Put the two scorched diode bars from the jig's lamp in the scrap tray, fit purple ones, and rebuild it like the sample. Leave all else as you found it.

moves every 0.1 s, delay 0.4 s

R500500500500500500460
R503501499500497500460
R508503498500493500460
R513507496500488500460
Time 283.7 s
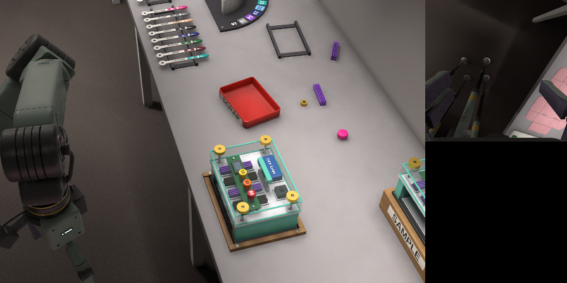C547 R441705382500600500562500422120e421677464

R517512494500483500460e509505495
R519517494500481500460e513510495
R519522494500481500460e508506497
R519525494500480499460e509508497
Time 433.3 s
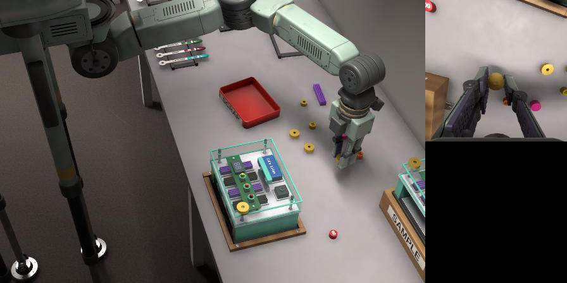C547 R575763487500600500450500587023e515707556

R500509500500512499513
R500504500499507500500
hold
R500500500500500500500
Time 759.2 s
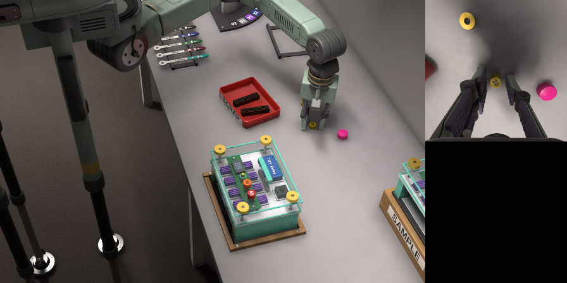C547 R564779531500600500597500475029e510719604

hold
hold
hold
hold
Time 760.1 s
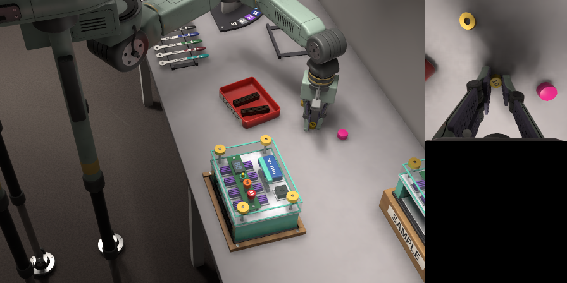C547 R564779531500600500597500475016e510719604

R481457475
R478460471
R476463469
R473468466
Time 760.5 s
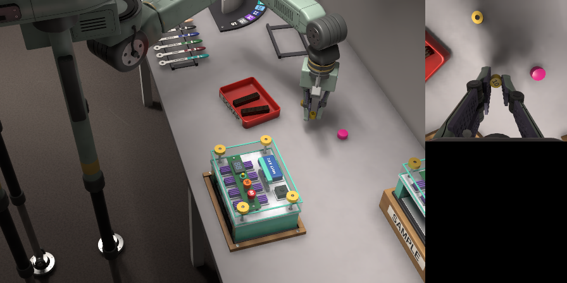C547 R562765527501600500597499475016e510713602

R471474463
R469485460e512489475
R467493457
R467499457
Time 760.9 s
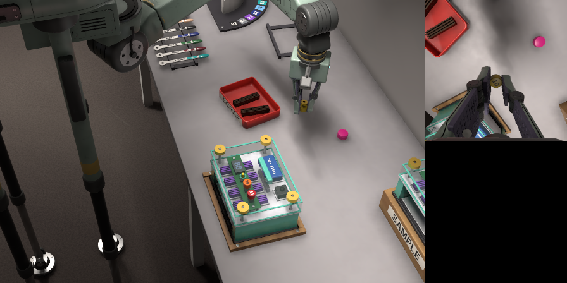C547 R552748515501600500597499475016e513703596

R467500457
R465500456500501500500
R466500457
R469500460
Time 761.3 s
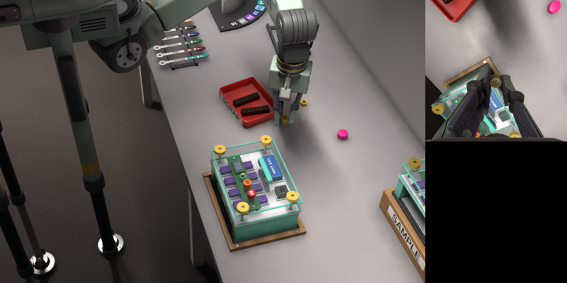C547 R538742497500600500597500475016e518697586

R471500462
R478500471
R486500482
R494500493
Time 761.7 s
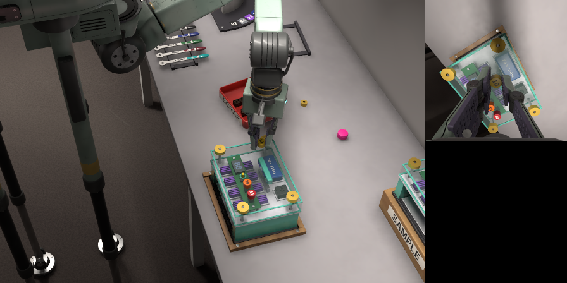C547 R524742479501600501597499475016e522692570

hold
hold
hold
hold
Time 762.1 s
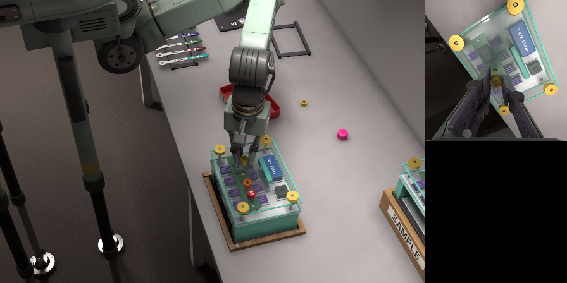C547 R515742468501600500597500474016e524689558

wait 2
R500505500
R500511500
R500516500
R500518500
R500517500
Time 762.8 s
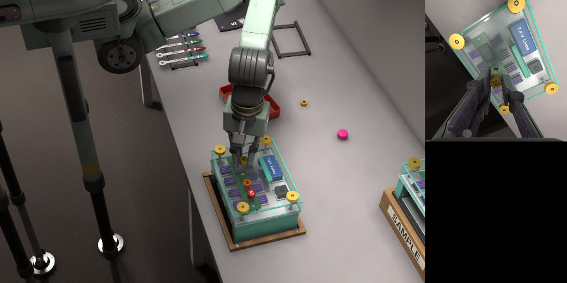C547 R515742468500600500597500475016e524689557

R500513500
R500508500
R500505500
hold
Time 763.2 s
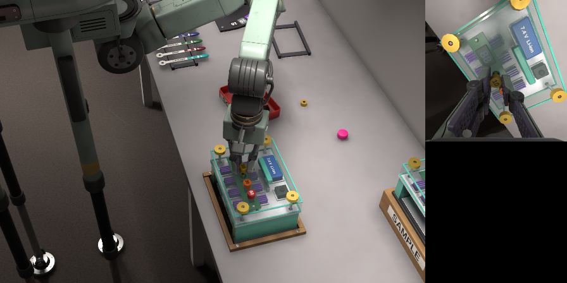C547 R515749468500600500597500475016e525691557

hold
hold
R500504500
R500507500
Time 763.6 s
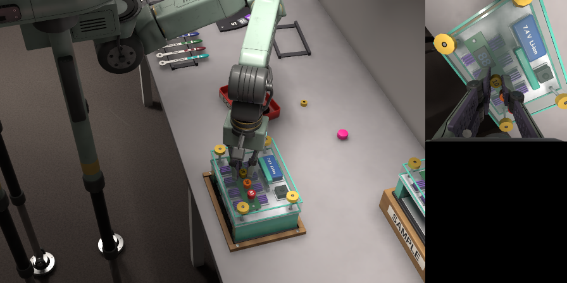C547 R515752468500600500597500475016e526693558

R500509500
R501509500
R501510500
hold
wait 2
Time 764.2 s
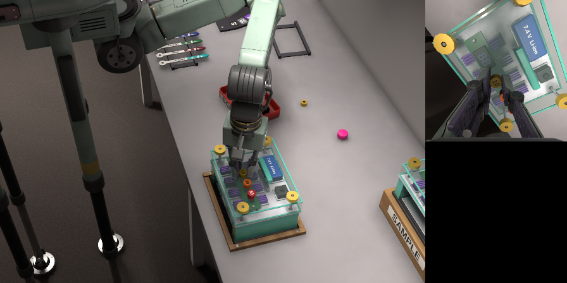C547 R515753468501600500597499475016e526693558

R500506500
R500504500
R500501500
R500499500
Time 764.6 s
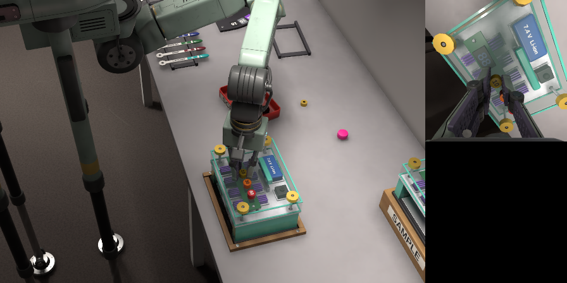C547 R515753468501600500597499474016e526694558

R500498500
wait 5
R500498500500500500513
hold
hold
hold
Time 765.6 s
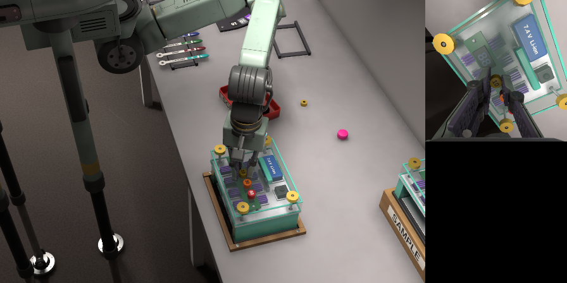C547 R515753468500600500597500475016e526693558

hold
hold
R500497500
R500491500
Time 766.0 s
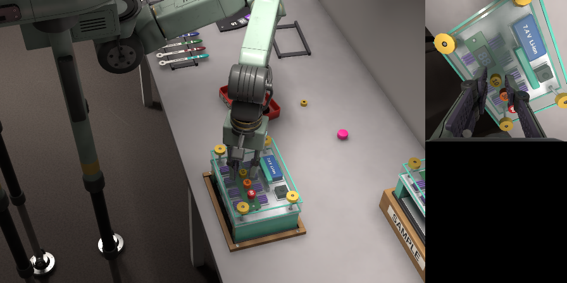C547 R515752468500600500597500475029e526693558

R500479500500500500521
R498466499
R495458497e495486495
R491455495e500496488
R490463494e501498486
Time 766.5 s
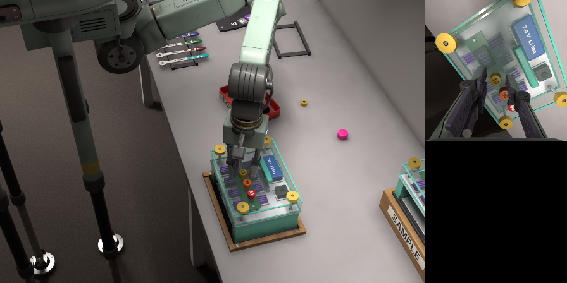C547 R515750468500600500597500475029e526692558

R492474495
R495486497
R498495499
hold
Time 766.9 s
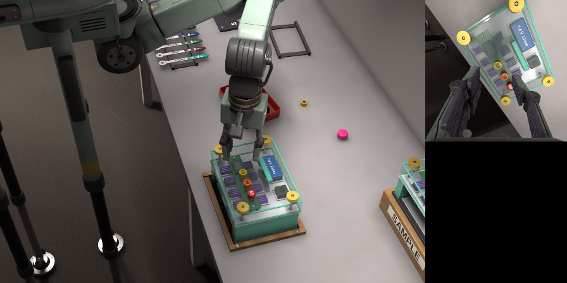C547 R513734467500600500597499474050e524688555

hold
hold
hold
hold
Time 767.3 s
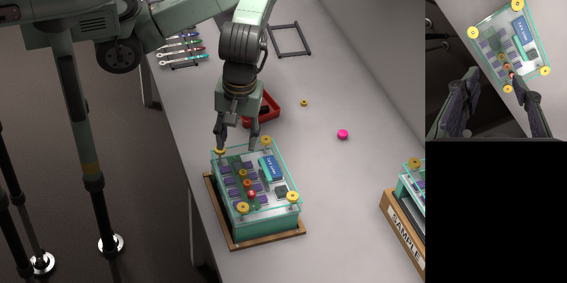C547 R511726465500600500597500475050e524686552

hold
hold
hold
hold
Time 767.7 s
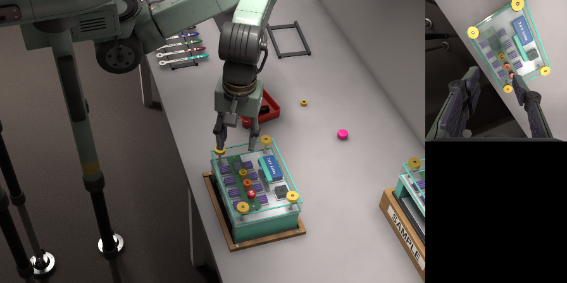C547 R511726465500600500597500475050e524686552

hold
hold
hold
hold
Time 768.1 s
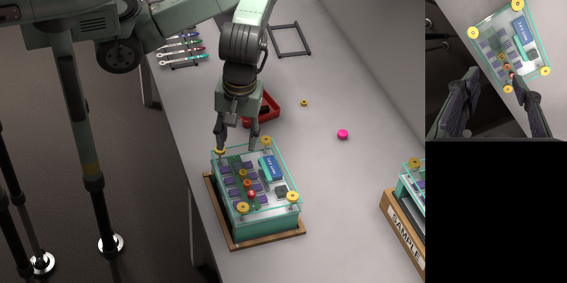C547 R511726465500600500597500475050e524686552

done
